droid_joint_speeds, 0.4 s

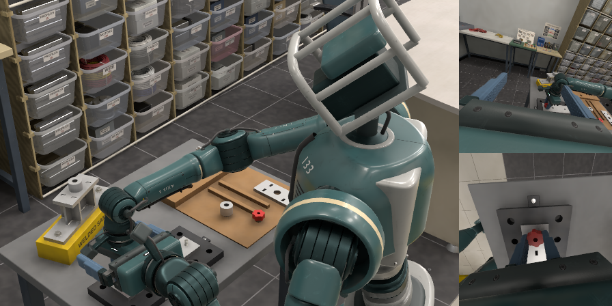R joints 71 -10 -80 50 -112 88 -19, 510 87 49, 0 0 -100, 98 -22 0, 28. L joints 7 34 43 139 -100 81 -5, 395 317 363, 87 -46 -18, -46 -89 3, 110. Torso joints 419. Base. Camera -78 1122 1124, 27 -80 -54, -95 -31 0

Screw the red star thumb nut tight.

[-0.08, -0.02, 0.16, 0.01, -0.20, 0.09, 1.97, 1.00, 0.00, 0.00, 0.00, 0.00, 0.00, 0.00, 0.00, 0.00, 0.000, 0.000, 0.000, 0.000]
